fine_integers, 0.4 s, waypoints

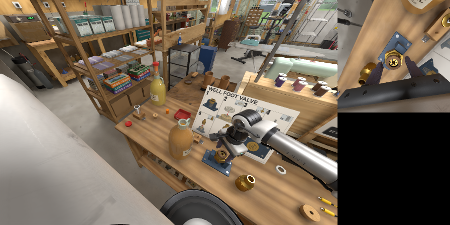R 583 -30 109, -1 0 -100, 66 75 -1, 60. Base. Camera 238 45 611, 60 40 -70, 56 -83 0
58322,-3028,10884,-10998,-29359,59,6031,0,0,0

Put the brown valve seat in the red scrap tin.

58336,-3037,10733,-11009,-29343,100,2031,-3,-12,-1
